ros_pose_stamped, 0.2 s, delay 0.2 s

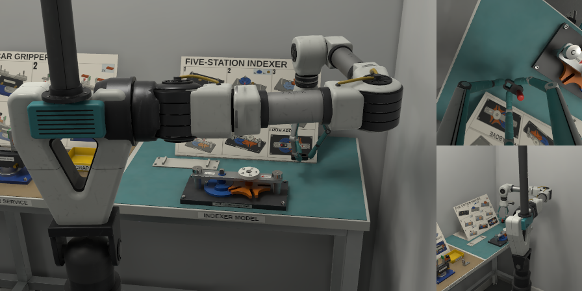R 401 -518 67, 1 -1 -100, 14 99 -1, 24, tips 0 -18 199, 17 10 199, -16 9 199. Base. Camera -999 -286 766, 90 0 -43, -1 -100 -2
pose: {position: {x: 0.4015, y: -0.5179, z: 0.0665}, orientation: {x: 0.068, y: 0.998, z: -0.005, w: 0.005}}
gripper: {position: 0.0244}
thumb: {thumb_x: 0.0000, thumb_y: -0.0180, thumb_z: 0.1990}
index: {index_x: 0.0167, index_y: 0.0098, index_z: 0.1992}
middle: {middle_x: -0.0161, middle_y: 0.0089, middle_z: 0.1994}
base: {forward: 0.0000, left: 0.0000, turn_left: 0.000}

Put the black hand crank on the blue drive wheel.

pose: {position: {x: 0.3476, y: -0.3781, z: 0.1044}, orientation: {x: 0.072, y: 0.997, z: 0.000, w: 0.001}}
gripper: {position: 0.0093}
thumb: {thumb_x: 0.0000, thumb_y: -0.0116, thumb_z: 0.1974}
index: {index_x: 0.0073, index_y: 0.0049, index_z: 0.1958}
middle: {middle_x: -0.0056, middle_y: 0.0038, middle_z: 0.1960}
base: {forward: 0.0000, left: -0.0002, turn_left: 0.000}
